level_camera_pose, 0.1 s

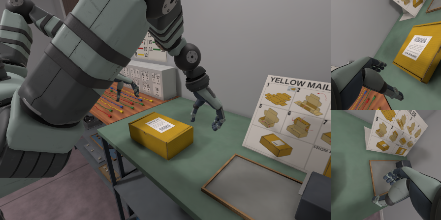R 101 273 499, -26 96 5, 95 26 -17, 53, tips 13 6 105, 18 72 106, 3 72 105, -11 73 102. L -186 278 775, -1 100 0, -86 -1 -50, 79, tips 13 6 105, 17 -86 105, 3 -85 105, -11 -86 102. Base. Camera 1317, -3 41 91, 100 6 0
R525568375474596505595526483053t500500500i500500500m500500500r500500500 L454570444499600500414499450079t500500500i500500500m500500500r500500500 B500500500

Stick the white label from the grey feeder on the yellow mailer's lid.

L448568447498600499414498449079m500501500
